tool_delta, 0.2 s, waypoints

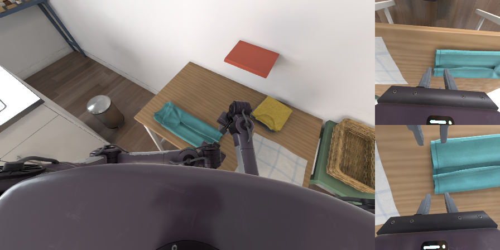R 195 644 308, -6 100 4, -83 -7 56, 34. L 124 642 203, 21 88 42, -83 -7 55, 30. Base. Camera 728, 0 88 47, 100 0 0

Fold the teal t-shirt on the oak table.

R499501512 L505502511500499501500 B500500500
